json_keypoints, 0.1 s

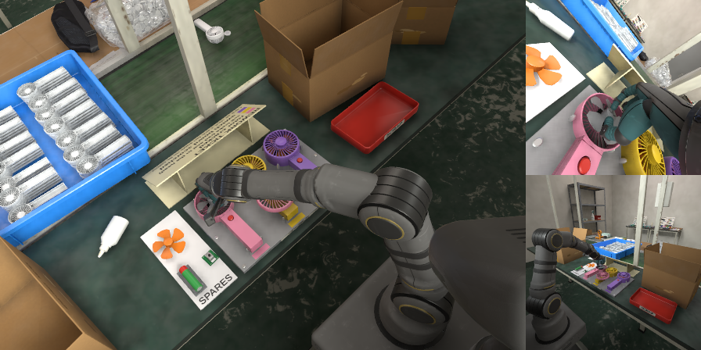R 534 149 43, 7 1 -100, 100 1 7, 8, tips 15 25 90, 17 53 92, 6 39 52. Base. Camera -3 350 922, 47 -31 -83, -66 -74 -10
{"arm": {"points": [525.5, 148.0, 163.1, 520.2, 148.6, 42.5, 548.1, 148.8, 44.5], "thumb": [15.1, 25.1, 90.3], "index": [17.2, 52.8, 92.1], "middle": [5.6, 38.5, 51.7]}, "base": [0.0, 0.0, 0.000]}

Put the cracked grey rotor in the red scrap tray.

{"arm": {"points": [524.1, 149.0, 184.9, 522.5, 149.6, 64.5, 542.5, 149.8, 65.8], "thumb": [17.1, 44.1, 80.3], "index": [19.2, 32.8, 77.1], "middle": [5.6, 37.5, 52.8]}}
